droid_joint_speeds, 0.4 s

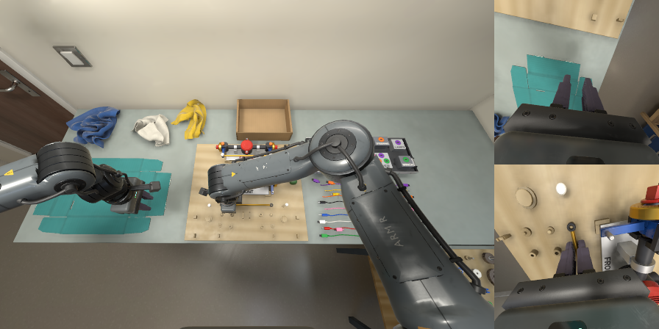R joints 89 -9 -125 89 -55 0 -82, 371 63 30, 0 0 -100, 100 -1 0, 10. L joints 111 68 -124 129 -74 -4 -122, 348 331 171, 0 0 -100, -100 1 0, 25. Torso joints 680. Base. Head 0 66. Camera 219 0 770, 41 0 -91, 0 -100 0

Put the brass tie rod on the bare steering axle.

[0.02, 0.01, 0.02, 0.02, -0.02, 0.01, 0.01, 1.00, 0.00, 0.00, 0.00, 0.00, 0.00, 0.00, 0.00, 0.74, 0.000, 0.000, 0.000, 0.000, 0.00, 0.00]
